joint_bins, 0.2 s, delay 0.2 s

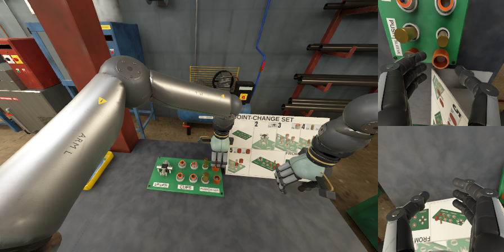R joints 142 63 -130 131 -82 21 69, 395 -326 131, 0 0 -100, 13 99 0, 42, tips 0 -30 145, 23 29 147, 0 29 146, -23 29 147. L joints 117 -9 -122 78 -58 35 -2, 533 -88 73, -3 -2 -100, 100 -1 -3, 52, tips 0 35 145, 23 -34 147, 0 -34 147, -23 -34 146. Torso joints 652. Base. Head 6 37. Camera 141 6 560, 79 8 -61, 10 -100 0

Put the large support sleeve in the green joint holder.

128 128 128 128 128 128 128 86 128 128 128 128 128 128 128 128 128 128 128 128 131 128 130 128 126 131 128 105 128 128 128 128 128 128 128 128 128 128 128 128 128 128 128 128 128 128
